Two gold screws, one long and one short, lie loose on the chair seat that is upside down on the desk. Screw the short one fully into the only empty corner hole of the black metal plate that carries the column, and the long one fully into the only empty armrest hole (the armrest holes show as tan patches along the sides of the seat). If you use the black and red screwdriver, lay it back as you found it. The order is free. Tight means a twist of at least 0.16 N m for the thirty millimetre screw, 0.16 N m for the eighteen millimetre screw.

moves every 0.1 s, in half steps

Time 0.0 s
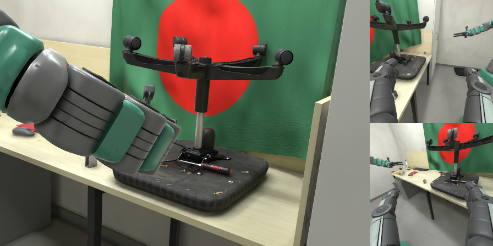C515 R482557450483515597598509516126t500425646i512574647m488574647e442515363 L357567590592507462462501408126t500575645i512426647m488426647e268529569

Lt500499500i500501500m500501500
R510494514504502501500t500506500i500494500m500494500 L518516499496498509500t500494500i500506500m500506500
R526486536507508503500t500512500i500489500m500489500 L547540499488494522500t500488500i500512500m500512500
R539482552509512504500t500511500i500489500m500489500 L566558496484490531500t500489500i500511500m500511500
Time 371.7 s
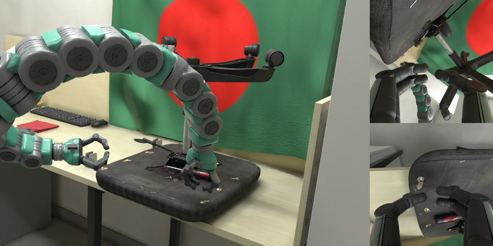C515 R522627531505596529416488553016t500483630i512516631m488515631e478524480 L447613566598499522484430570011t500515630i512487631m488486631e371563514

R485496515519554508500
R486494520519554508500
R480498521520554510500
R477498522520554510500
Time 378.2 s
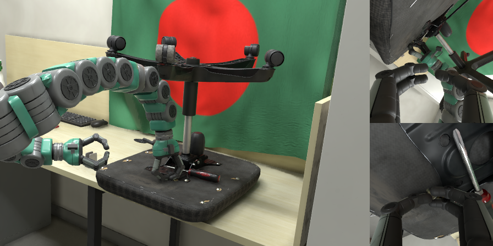C515 R499636566518598493585488552000t500493627i512506628m488502629e455542522 L447613566598499522484430570011t500515630i512487631m488486631e371563514

hold
hold
hold
R498502500 L489498504506492511500t500502500i500498500m500498500
R496496501 L478494508512484523500
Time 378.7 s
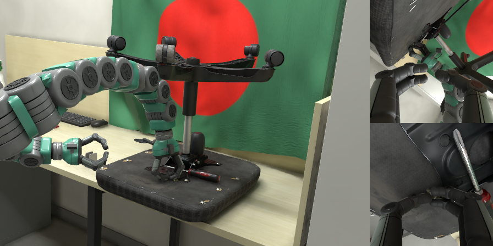C515 R499635566518598493585488552000t500492628i512507629m488503630e455542522 L445614567597504525485428567013t500516630i512486631m488486631e371562512

R489486504500496492500i500498500 L472488507513480529500
R480478506501494484500t500502499i500497499m500499499 L472490507508478530500
R472474507504490480500 L472492507506476530500
R467480502504488480500i500497499 L472492509504476531500
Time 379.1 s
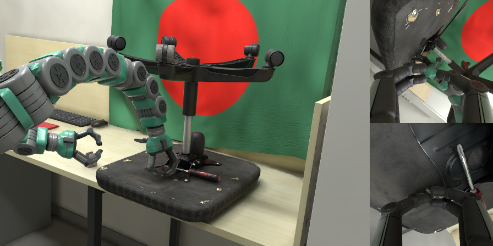C515 R495631567528596496580479556000t500492628i512506630m488503630e446537522 L439612569589521540491421561015t500517630i512485631m488485631e372553499

R467480504506486481500m500499500 L472496509500474531500
R463490503505486483500 L470494506496474530500
R463490503505484487500m500500501 L471496505492474529500
R458496506502480492500 L470498506488474528500
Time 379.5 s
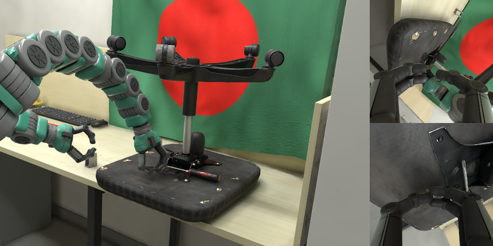C515 R487629568539592503571468563000t500492629i512506630m488503630e430532522 L433612571576539552497422563015t500517630i512485631m488485631e371543489

R458496506501478496500 L472496507485476528500
R454496507500478498500 L471496505482478529500
R449498509500476500500 L469500502480480529500
R447498508498476500500 L469502500478484528500
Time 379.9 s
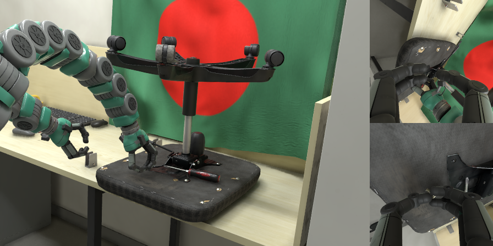C515 R479629569539592508561468572000t500492629i512506630m488503630e420528522 L427612571560556556501429571015t500517630i512485631m488485631e369528490

R449496511500476500500 L470504498475486526500
R454498507500478500500 L466508496473488525500
R458500508497480504500 L467512494471492525500
R459502510495480507500 L469512492471496525500
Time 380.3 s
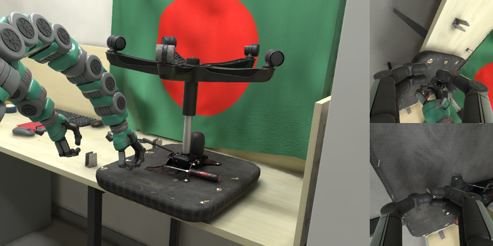C515 R468628571536592514547469582000t500492629i512506630m488503630e413525522 L419614570543577546507446584015t500517630i512485631m488485631e362513506

R462506509490482508500 L469514492469498523500
R464506509490482510500 L468520488469498523500e457490585
R466508510489482512500 L468522486467500522500e465504577
R464510509489482512500 L472520485468502520500
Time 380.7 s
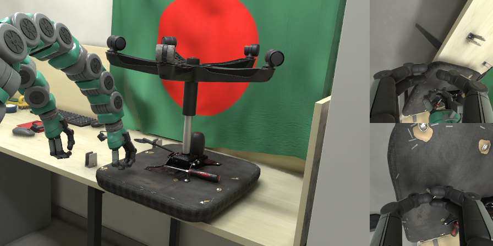C515 R460630573528595512538478590000t500492629i512506630m488503630e413524523 L412618567530591528513467594015t500517630i512485631m488485631e353510524

R466512510489482512500i500496498 L480516490477502514500
R467512512489482512500 L493506497
R468514510489482512500
R470514508489484512500
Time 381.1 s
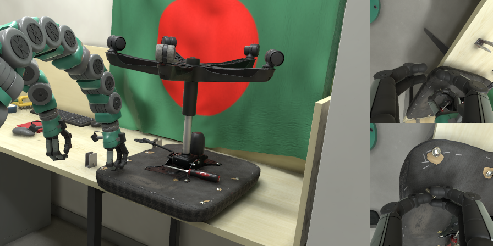C515 R453632575519598508527487595000t500492629i512506630m488503631e415525526 L410620566526594521515474596015t500517630i512485631m488485631e350511530

R480512506492490509500
hold
hold
hold
R500504502502498498500
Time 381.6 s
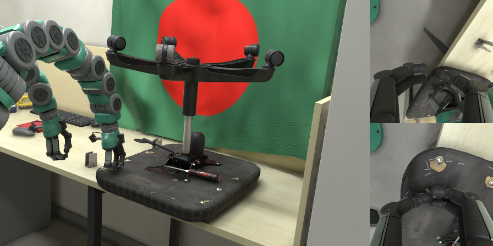C515 R451633576516599506525491596000t500492629i512506630m488503631e416526527 L410620566526594521515474596015t500517630i512485631m488485631e350511530

R500508502
R500508500502500500500
R500508500502500500500t500502499i500497498
Rt500501499i500499499
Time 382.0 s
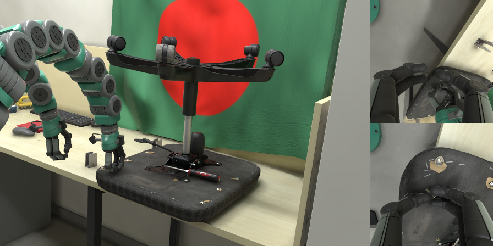C515 R451635576516598507524489596000t500492629i512506630m488503631e416527527 L410620566526594521515474596015t500517630i512485631m488485631e350511530

Rt500499500i500501500
Rt500498500m500502500
Rt500498500i500502500m500503500
Rt500497500i500503500m500504500
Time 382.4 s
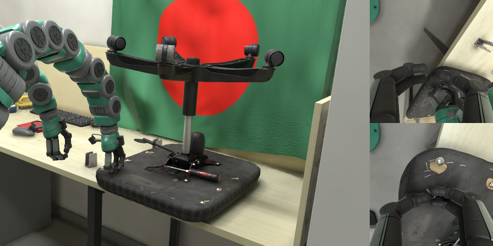C515 R451635576516598508524489596000t500491629i512506630m488503630e416527527 L410620566526594521515474596015t500517630i512485631m488485631e350511530

Ri500504500m500504500
Rt500499500
Ri500503500
Rt500496500i500505500m500508500
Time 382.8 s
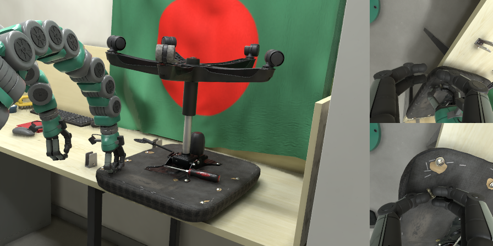C515 R451635576516598508524489596003t500489629i512510630m488508630e416527527 L410620566526594521515474596015t500517630i512485631m488485631e350511530

hold
Rt500496501i500503501
Ri500502501
hold
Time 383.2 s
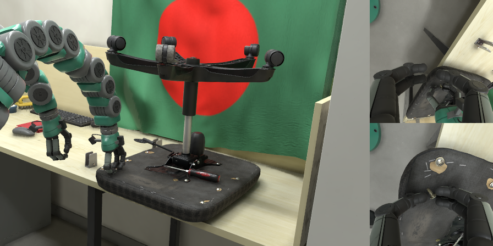C515 R451635576516598508524489596013t500484629i512515630m488515630e416527527 L410620566526594521515474596015t500517630i512485631m488485631e350511530

hold
hold
R500494500
R500484498500502500500t500499500
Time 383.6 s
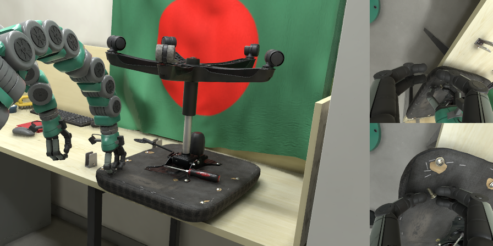C515 R451635576516598508524489596014t500484629i512515631m488515630e416527527 L410620566526594521515474596015t500517630i512485631m488485631e350511530

R510474492504516501500
R519470483510528500500
R527470479512536500500
R527472479512538502500
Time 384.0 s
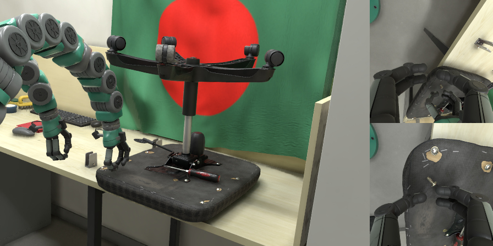C515 R455629573517598510539484591015t500483629i512515631m488515630e416522524 L410620566526594521515474596015t500517630i512485631m488485631e350511530

R528472481513538505500
R528476479513536507500
R527480475513536507500
R528482473513536507500 L504500501500502500500
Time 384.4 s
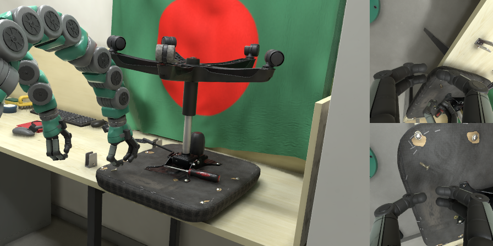C515 R460624569517597515562478575015t500483629i512515631m488515630e420517518 L410620566526594521515474596015t500517630i512485631m488485631e350511530

R527480475513536505500 L520500504499506504500
R527478477513536505500 L539500510497508506500
R527480475513536507500 L550502514497510507500
R528484471511536506500 L550504514496512509500
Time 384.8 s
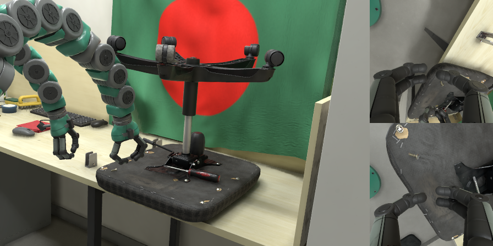C515 R465620565517597520578474557015t500483629i512515631m488515630e423513512 L415619568525595519519476595015t500517630i512485631m488485631e355514532

R526488470511536506500 L551506512498512510500
R526488470513536507500 L549506511498512510500
R528488471513536507500 L549508511498512510500
R528490471513536507500 L548510513497512507500
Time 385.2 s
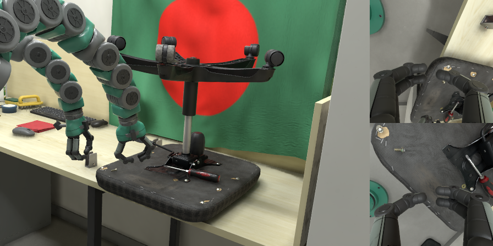C515 R472617558518595524592475530015t500483629i512515631m488515630e426510506 L426621570519597513531481593015t500517630i512485631m488485631e367521532

R524492468513536507500 L546510513496512509500
R523496468511534506500 L546514513496510509500
R516498479507522503500 L548514513496506511500
L544520515493500513500
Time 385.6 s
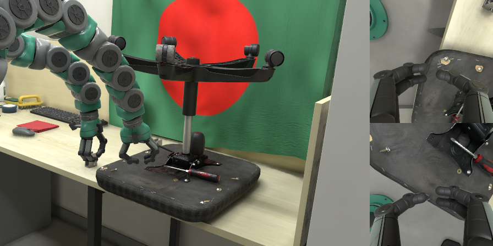C515 R476616552520594528597477507015t500483629i512515631m488515630e428508501 L436623573512599508538488592015t500517630i512485631m488485631e380531531

L544524515491498513500e570572507
L540526512492496511500e560572518
L533526510494496509500e545570519
L525520507495498507500e535566517
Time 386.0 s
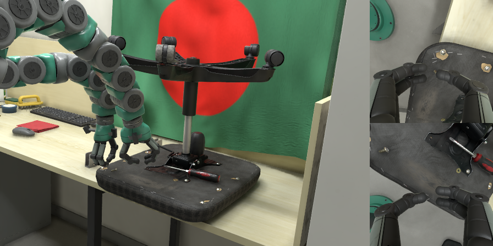C515 R476616552520594528597477506015t500483629i512515631m488515630e428508501 L443628575504600503537495593015t500517630i512485631m488485631e393547533

L520518510495498507500e526572521
L519516506
L510514502497500504500
hold
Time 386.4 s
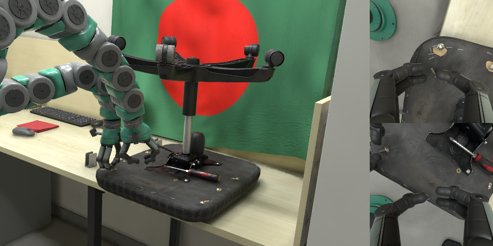C515 R476616552520594528597477506015t500483629i512515631m488515630e428508501 L447631576500600500537500593015t500517630i512485631m488485631e398560537

hold
L500498500
L500502500500502500500
L504508501500508498500e497492506
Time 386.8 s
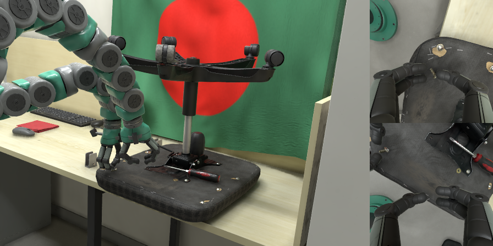C515 R476616552520594528597477506015t500483629i512515631m488515630e428508501 L447632576500600500537500593015t500517630i512485631m488485631e398561537

L506514501500512498500e496492509
L502516502e496492511
L500514502e495494507
L500508500e497494504
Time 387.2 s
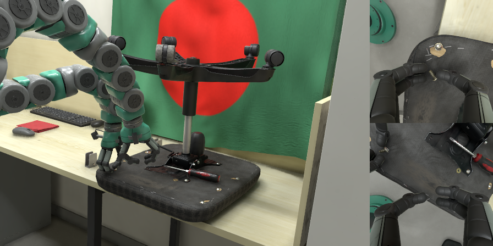C515 R476616552520594528597477506015t500483629i512515631m488515630e428508501 L448634576500600500542500591015t500517630i512485631m488485631e397560539

hold
L498504500
hold
L500502500
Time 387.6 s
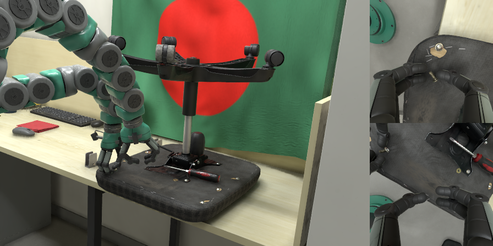C515 R476616552520594528597477506015t500483629i512515631m488515630e428508501 L448635576501600500542500591015t500517630i512485631m488485631e397559539

hold
hold
L500506500
L502508500
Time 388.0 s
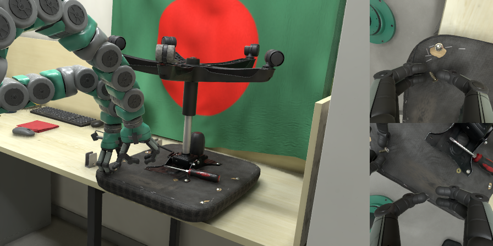C515 R476616552520594528597477506015t500483629i512515631m488515630e428508501 L448635576501600500542500591015t500517630i512485630m488485631e397559539

L502510500
hold
L500508500
hold
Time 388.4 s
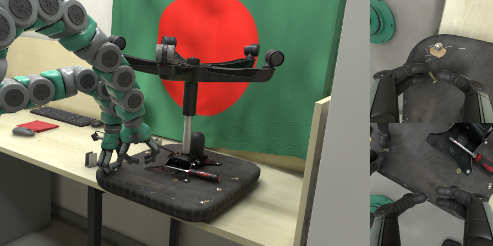C515 R476616552520594528597477506015t500483629i512515631m488515630e428508501 L448636576501600500542500591014t500516629i512485630m488485630e397560539

Li500500501
hold
hold
L500506500t500496501i500503501m500503501
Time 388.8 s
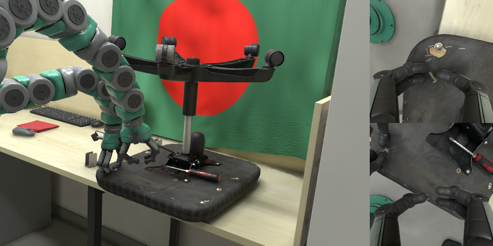C515 R476616552520594528597477506015t500483629i512515631m488515630e428508501 L448636576501600500542500591014t500516629i512485630m488485630e397560539

Li500504501m500504501
Lt500496500i500505500m500505500
L500508500t500496500i500505500m500505500
Li500505500m500505500
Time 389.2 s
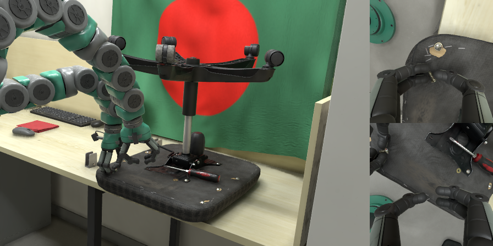C515 R476616552520594528597477506015t500483629i512515631m488515630e428508501 L448636576501600500542500591005t500512629i512490630m488490630e397560539

Lt500497501i500504501m500504501
Lt500497501i500504501m500504501
Lt500497501i500504501m500504501
Lt500501500i500499500m500501500
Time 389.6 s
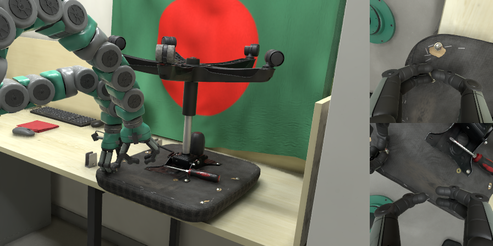C515 R476616552520594528597477506015t500483629i512515631m488515630e428508501 L448636576501600500542499591000t500508629i512495630m488493631e397560539

Lt500499498i500500499m500502498
L498506500t500496496i500501498m500503497
Li500502499m500504498
L500506500t500496498i500502499
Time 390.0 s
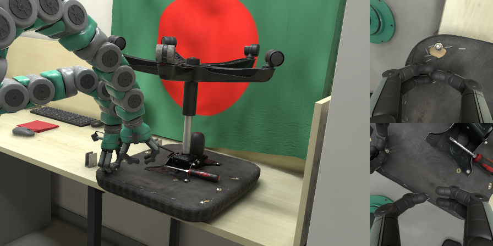C515 R476616552520594528597477506015t500483629i512515631m488515630e428508501 L448636576501600500542500591000t500508627i512495629m488494629e397560539

Lt500498500i500501500m500503500
Lm500502500
Lt500500501i500499501
hold
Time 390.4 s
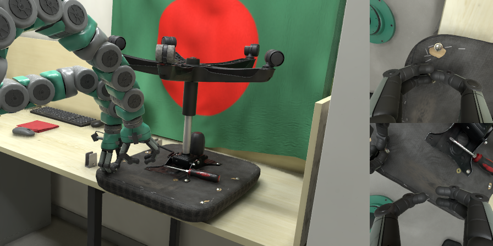C515 R476616552520594528597477506015t500483629i512515631m488515630e428508501 L448636576501600500542500591000t500507627i512496629m488494629e397560539

hold
L500500500m500501500
Li500501500
Lt500501500i500499500m500499500
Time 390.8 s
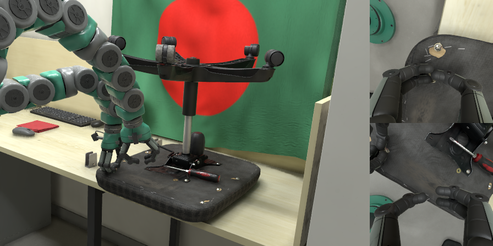C515 R476616552520594528597477506015t500483629i512515631m488515630e428508501 L448636577501600500542500591000t500508628i512496629m488494629e397560539

Lm500498500
Lt500503500i500497500m500498500
Lt500503500i500497500m500497500
Lt500507500i500492500m500493500
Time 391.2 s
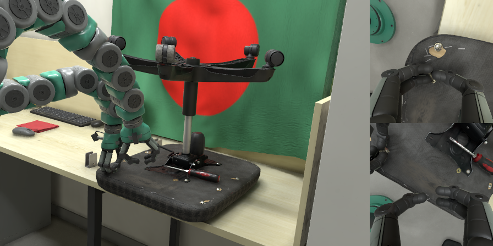C515 R476616552520594528597477506015t500483629i512515631m488515630e428508501 L448636576501600500542500591000t500510628i512494629m488492629e397560539

Lt500506501i500492501m500492501
Lm500492501
Lt500503502i500496502m500495502
Li500497502
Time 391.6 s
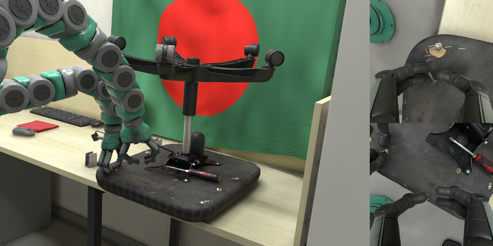C515 R476616552520594528597477506015t500483629i512515631m488515630e428508501 L448636576501600500542500591012t500515628i512487629m488485630e397560539

Li500497502
L498504498t500502501i500497501
L496504497i500497501m500499501
L494504499
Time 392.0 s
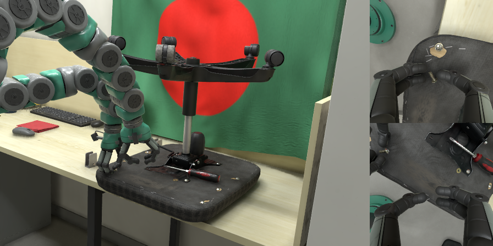C515 R476616552520594528597477506015t500483629i512515631m488515630e428508501 L448636576501600500542500591016t500518629i512485630m488484630e397559539

L496504499
Lt500500501
Lt500498500i500500501m500501500
Lt500496498i500502499m500502499
Lt500495498i500504499m500504499
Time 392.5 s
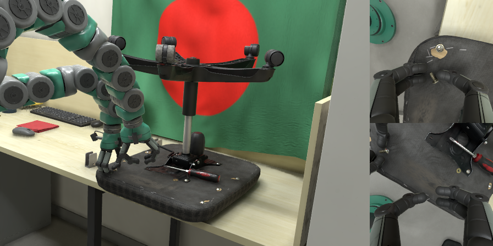C515 R476616552520594528597477506015t500483629i512515631m488515630e428508501 L447636576500600500542500591014t500516629i512485630m488485630e397558539

Lt500494497i500504498m500504498
Li500504499m500504499
Lt500497499
Lt500498500i500503500m500502500
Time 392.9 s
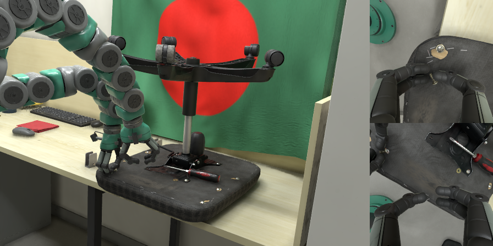C515 R476616552520594528597477506015t500483629i512515631m488515630e428508501 L447636576500600500542500591004t500510626i512490628m488489628e397558539

L500500500500500500500t500498500m500502500
Lt500498500i500502500m500503500
Lt500498500i500502500
Lt500498500i500502500m500503500
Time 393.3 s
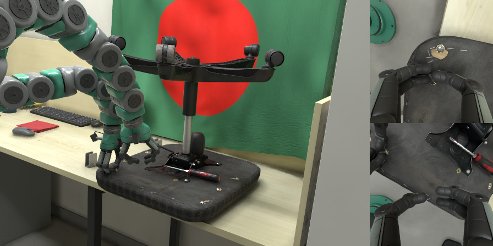C515 R476616552520594528597477506015t500483629i512515631m488515630e428508501 L447636576500600500542500591000t500508626i512492628m488492628e397558539

Lt500497500i500503500
hold
L500502500t500497499i500502500m500503500
Lt500497499i500502500
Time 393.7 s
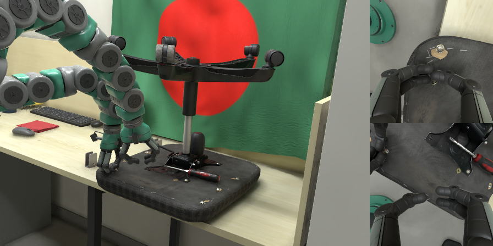C515 R476616552520594528597477506015t500483629i512515631m488515630e428508501 L447636576500600500542500591000t500507627i512495628m488492628e397558539

L500504500t500498499i500501500
Lt500500501i500499501m500501500
hold
Lt500499500m500502501
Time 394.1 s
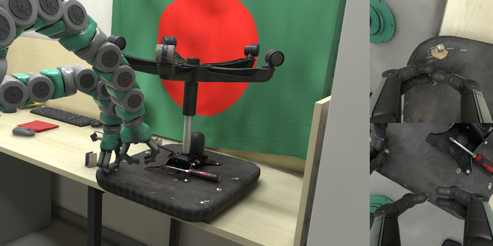C515 R476616552520594528597477506015t500483629i512515631m488515630e428508501 L447636576501600500542500591000t500507627i512495628m488492629e397558539

hold
hold
L500496500
L500492500
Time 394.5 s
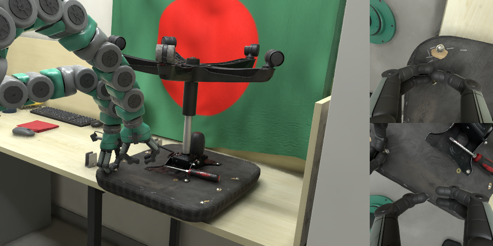C515 R476616552520594528597477506015t500483629i512515631m488515630e428508501 L447636576500600500542500591000t500507628i512495629m488492630e397558539

L500484500
L500478500t500498499i500501500m500502499
hold
L500494500
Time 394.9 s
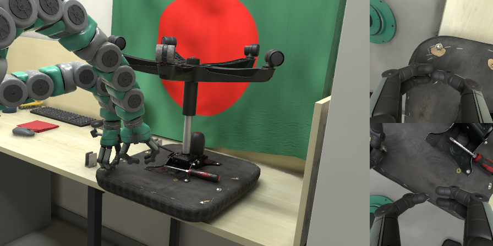C515 R476616552520594528597477506015t500483629i512515631m488515630e428508501 L447632576501600500542500591000t500507628i512495629m488493630e396557539

hold
hold
R500494502 L502486498503496493500e493462484
R500486502498500502500 L505472497509492485500e481428470
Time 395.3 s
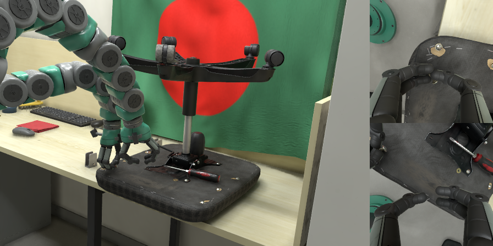C515 R476616552520594528597477506015t500483629i512515631m488515630e428508501 L447632576501600500542500591000t500507628i512495629m488493630e396555538

R502482502495500503500 L509460496512492480500e470414464
R503480505495500503500 L509466496515492476500e464420467
R501480504495498503500 L511466494517492473500
R501478504495498505500 L512470492518492471500
